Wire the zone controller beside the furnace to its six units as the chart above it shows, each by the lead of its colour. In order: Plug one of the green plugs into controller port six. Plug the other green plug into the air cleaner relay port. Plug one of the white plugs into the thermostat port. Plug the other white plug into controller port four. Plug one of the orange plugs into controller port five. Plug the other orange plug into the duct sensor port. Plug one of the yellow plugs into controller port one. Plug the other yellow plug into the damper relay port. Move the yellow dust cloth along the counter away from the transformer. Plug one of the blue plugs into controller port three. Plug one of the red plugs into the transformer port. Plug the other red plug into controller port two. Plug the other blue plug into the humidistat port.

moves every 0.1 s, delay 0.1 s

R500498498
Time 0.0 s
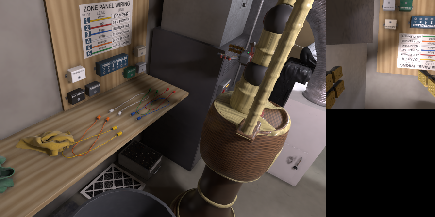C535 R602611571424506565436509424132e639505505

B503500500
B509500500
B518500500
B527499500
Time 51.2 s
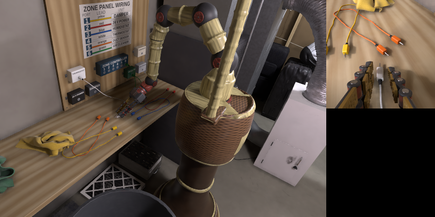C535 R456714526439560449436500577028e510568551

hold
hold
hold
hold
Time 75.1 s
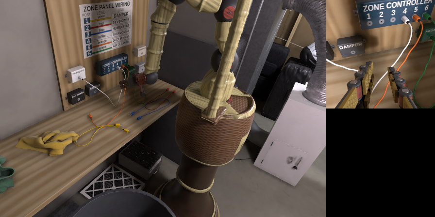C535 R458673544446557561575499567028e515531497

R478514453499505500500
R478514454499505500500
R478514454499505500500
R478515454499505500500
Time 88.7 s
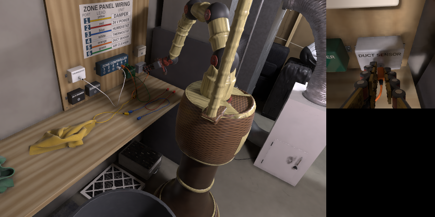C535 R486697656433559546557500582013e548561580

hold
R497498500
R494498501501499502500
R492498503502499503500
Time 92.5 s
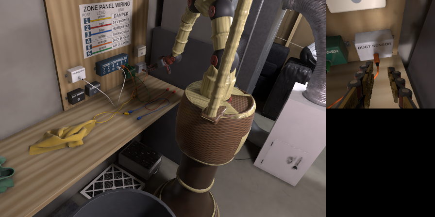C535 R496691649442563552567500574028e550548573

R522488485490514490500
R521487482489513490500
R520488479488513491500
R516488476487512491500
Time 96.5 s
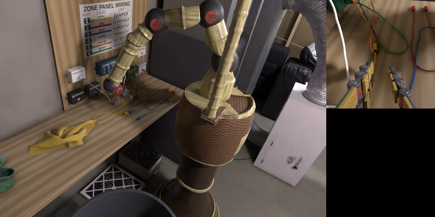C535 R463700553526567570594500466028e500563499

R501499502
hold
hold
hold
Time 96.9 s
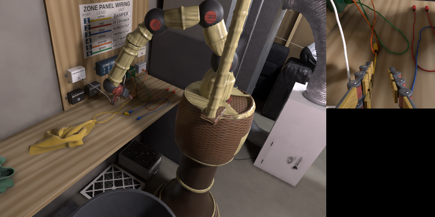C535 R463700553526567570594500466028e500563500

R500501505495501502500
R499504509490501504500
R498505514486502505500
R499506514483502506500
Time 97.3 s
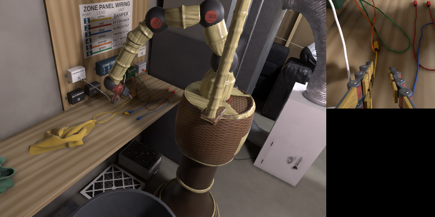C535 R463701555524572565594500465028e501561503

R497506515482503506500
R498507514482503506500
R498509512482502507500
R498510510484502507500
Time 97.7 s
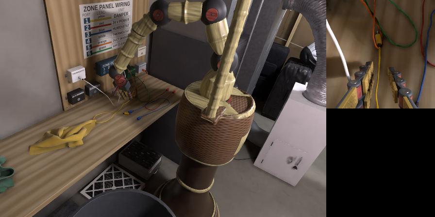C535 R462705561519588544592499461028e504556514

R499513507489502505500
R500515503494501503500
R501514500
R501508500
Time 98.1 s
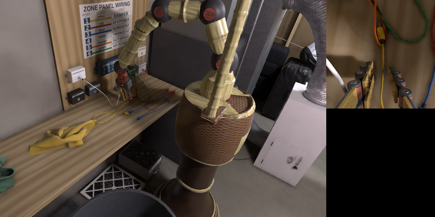C535 R461712564513595529591500459028e505556523

R502504500
hold
hold
R502499501500500500472
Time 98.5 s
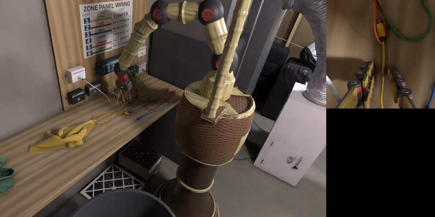C535 R461714564513595528591500459028e504558523

hold
hold
hold
hold
hold
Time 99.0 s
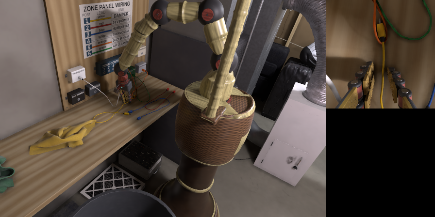C535 R461714564512595528591500459024e504558523

hold
hold
hold
hold
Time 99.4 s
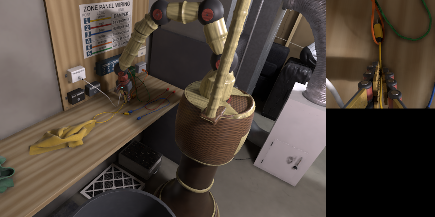C535 R461714564513595528591500459003e504558523

hold
hold
hold
hold
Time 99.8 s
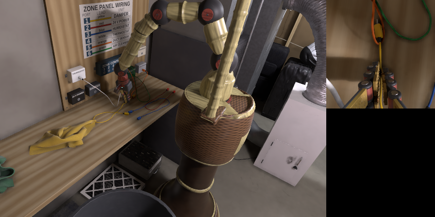C535 R461714564513595528591500459003e504558523

R502498500
hold
hold
hold
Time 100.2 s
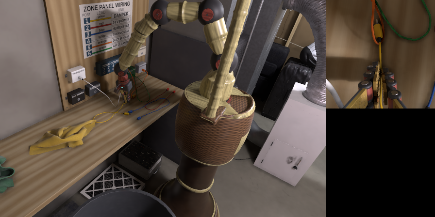C535 R461714564513595528591500459003e504558523

hold
R501493497
R500487494
R498482489
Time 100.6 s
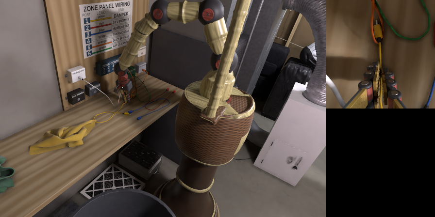C535 R461713563512595529591500459003e504558523

R498481485
R496483481
R496488479
R496494476
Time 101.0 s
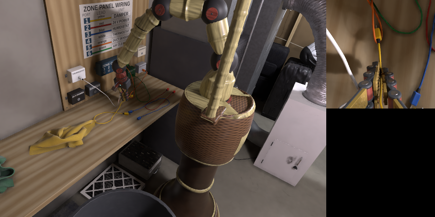C535 R459707558512595529591501459003e506552518

R496498475
R496500474
R497503475
R500510482499500500500
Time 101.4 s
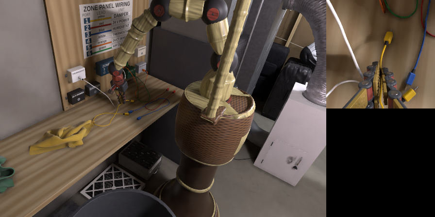C535 R456706546513595529591500459003e504552512

R502516488
R504516495
R503511499
R503505500
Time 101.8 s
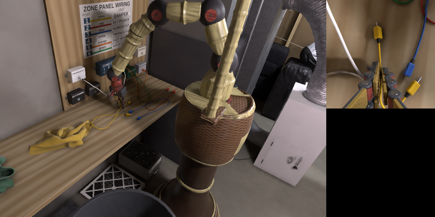C535 R456712541513595528591500459003e502556510

R502500500
hold
hold
hold
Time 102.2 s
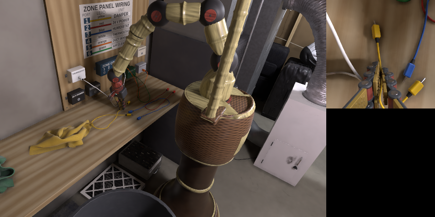C535 R456713541513595528591500459003e502557510

hold
hold
hold
hold
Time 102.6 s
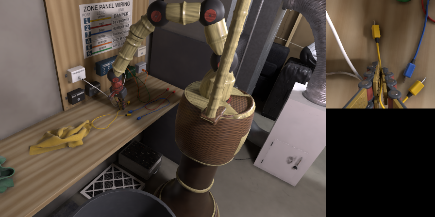C535 R456714541513595528591500459003e501557510

hold
hold
hold
hold
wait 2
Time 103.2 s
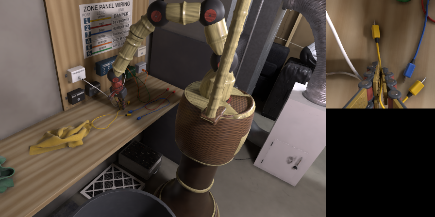C535 R456713541513595528591500459003e501557510

hold
hold
R502498500500500500525
hold
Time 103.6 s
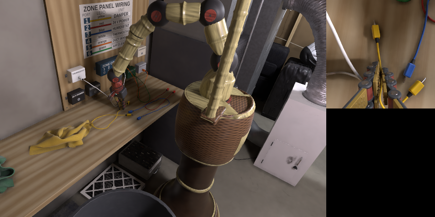C535 R456713541513595528591500459003e501557510

hold
hold
hold
hold
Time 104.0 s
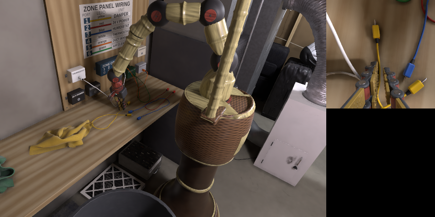C535 R456713541513595528591500459013e501557510

hold
hold
hold
R501493501
R501485501
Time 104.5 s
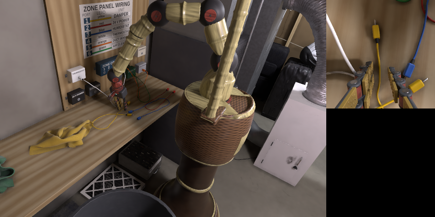C535 R456713541513595528591500459028e501557510

R502478506500498501500
R505476514500497500500
R508481523500496500500
R508492530500496500500
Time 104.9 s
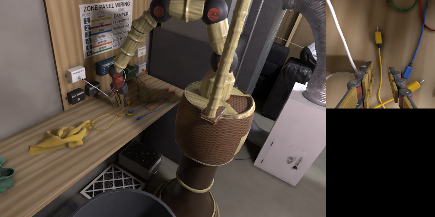C535 R456707543512595529592501461028e505551511

R508500529500497499500
R505501524
R504499514
R504499505
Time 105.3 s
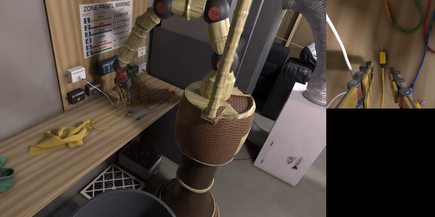C535 R460705555511595528594500465028e507550517

hold
hold
Re509510497
hold
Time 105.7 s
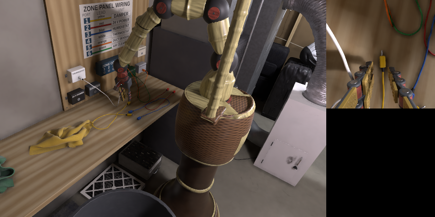C535 R460705556511595529594500465028e507550518

R504504503
R507511506
R508517506500499501500
R505517505
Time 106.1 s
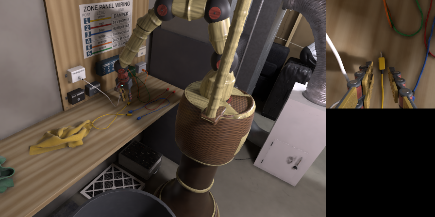C535 R462708557511595529594499465028e508553518

R504515502
R503510501
R501504500
hold
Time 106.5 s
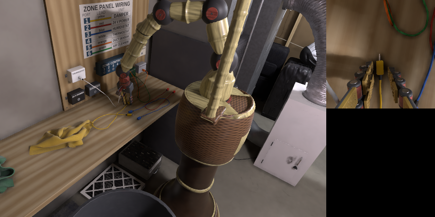C535 R463714559510595529594500466028e507557520

hold
R502501500500500499472
hold
hold
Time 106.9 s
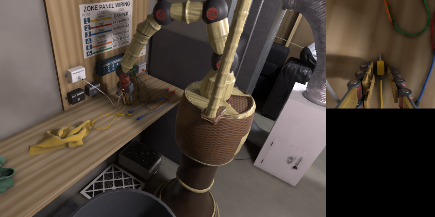C535 R463714559510595529594501466028e507558519

hold
hold
hold
R504501499
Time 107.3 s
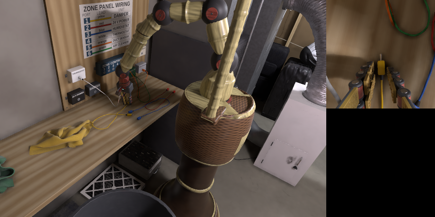C535 R462714559510595529594501466025e507558519

hold
hold
hold
hold
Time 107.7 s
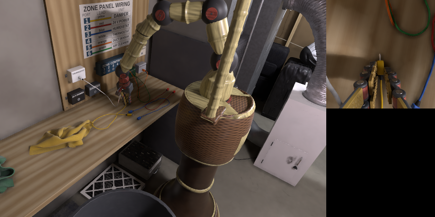C535 R462714559510595530594501466013e507558519

hold
R506488499
R508474497
R506461497500496501500e517474494
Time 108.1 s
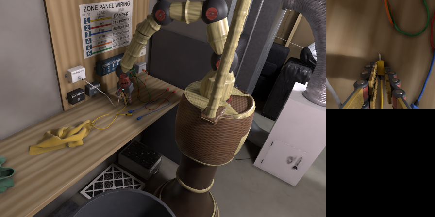C535 R463713558511595529594500466013e507557519

R508458496500492500500e522473493
R507461497500487499500
R505467498500484499500
R503472499500482499500
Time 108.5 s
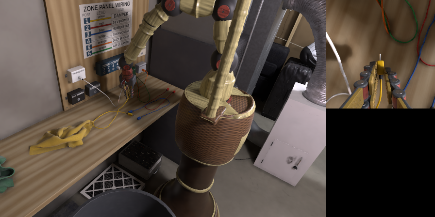C535 R465697557506595530597501477013e517544516

R501471499500482500500
R500470499500482500500
R498471499500482500500
R494472499500482499500
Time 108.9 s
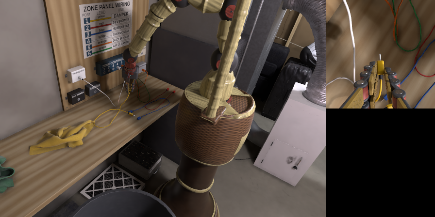C535 R465686556498595531600501503013e525534513

R490474500500482499500
R484478501500482500500
R480482503500482500500
R477485504500482500500
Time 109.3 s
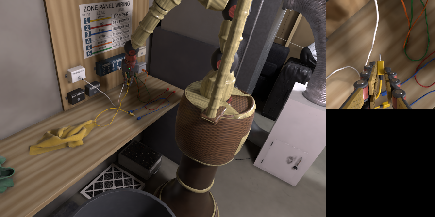C535 R461675556491595530595500530013e528526513

R475488504500482501500
R475491506500482501500
R476491508501482501500
R476492510501482500500
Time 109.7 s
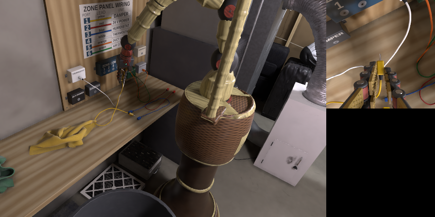C535 R450671558483595526584500554013e525524515

R476494511500482500500
R477496512500482501500
R478496513500483501500
R481497513500487501500
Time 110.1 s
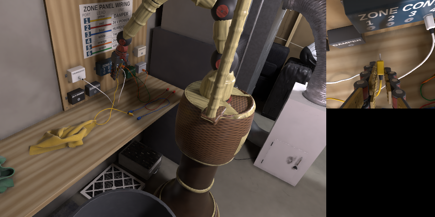C535 R439669563477595521567500574013e519524520

R483497511500491501500
R491498506
hold
R502498500501500500500
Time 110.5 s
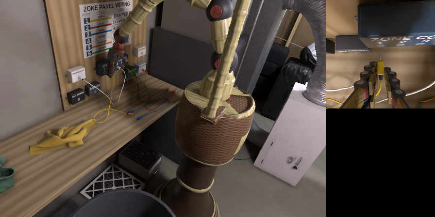C535 R432669567474595517557500582013e516526524

hold
hold
hold
hold
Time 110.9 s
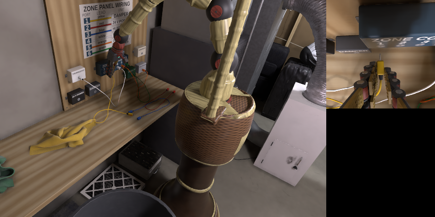C535 R432669568474595518556500583013e516526524

hold
R500498502
R498498504
R496498505
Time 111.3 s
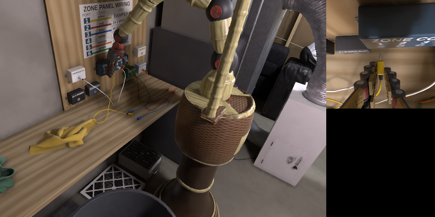C535 R432669568474595518556500583013e516526524

R495499505
R495498504
R496497504
R497497503
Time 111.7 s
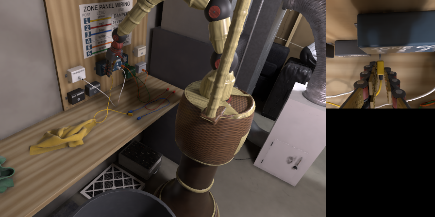C535 R429669570475595518557500583013e514527525

R497498503
hold
hold
hold
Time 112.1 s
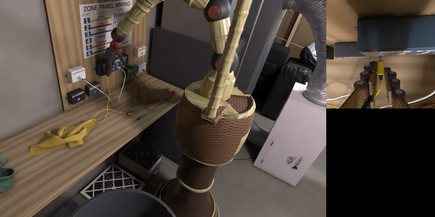C535 R428669571475595518556500583013e513528526

R496498503
R494498505
R493498505
R492498506
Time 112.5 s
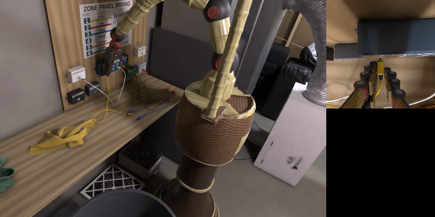C535 R427669571475595517556500583013e513529526

R491498506
R491499506
hold
hold
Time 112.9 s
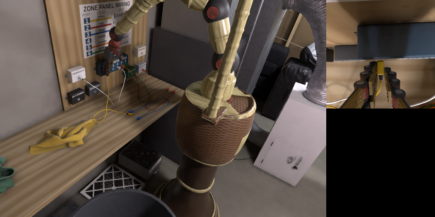C535 R426669572476595517556499583013e511530527

R497498502
R500498501
R502498500
R503498499
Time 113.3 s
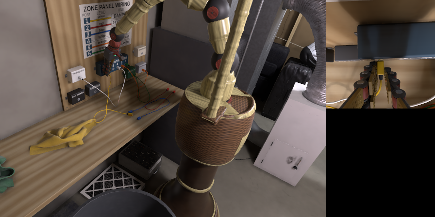C535 R426669572475595518556500583013e512529527

hold
hold
R503498499500500500515
hold
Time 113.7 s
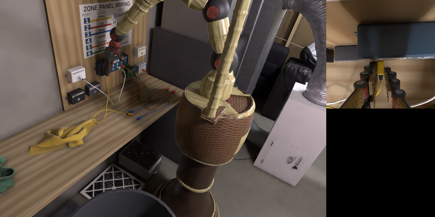C535 R426669572475595518557500583013e513529526

hold
hold
R502498500
hold
